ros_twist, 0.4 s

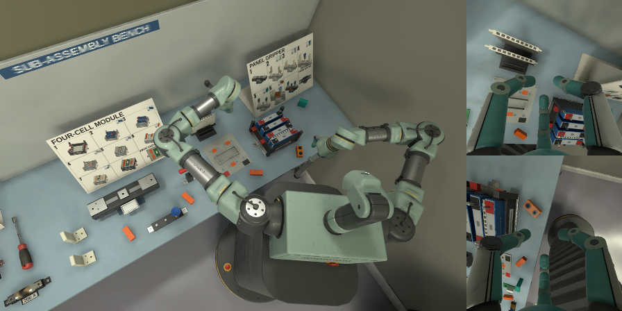R 396 -102 171, 18 6 -98, -93 -30 -19, 52, tips 0 -34 147, 29 17 146, -29 17 146. L 566 340 211, 34 8 -94, 94 -9 33, 34, tips 0 25 146, 22 -13 147, -21 -13 147. Base. Camera -121 347 1218, 41 -7 -91, 6 -99 10

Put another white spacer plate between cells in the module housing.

right_twist: {linear: {x: 0.001, y: 0.001, z: 0.000}, angular: {x: 0.00, y: 0.00, z: 0.00}}
right_gripper: {position: 0.052}
right_thumb: {thumb_x: 0.000, thumb_y: 0.000, thumb_z: 0.000}
right_index: {index_x: 0.000, index_y: 0.000, index_z: 0.000}
right_middle: {middle_x: 0.000, middle_y: 0.000, middle_z: 0.000}
left_twist: {linear: {x: 0.026, y: 0.172, z: -0.105}, angular: {x: -0.34, y: 0.59, z: 1.12}}
left_gripper: {position: 0.035}
left_thumb: {thumb_x: 0.000, thumb_y: 0.000, thumb_z: 0.000}
left_index: {index_x: 0.000, index_y: 0.000, index_z: 0.000}
left_middle: {middle_x: 0.000, middle_y: 0.000, middle_z: 0.000}
cmd_vel: {linear: {x: 0.000, y: 0.000}, angular: {z: 0.000}}
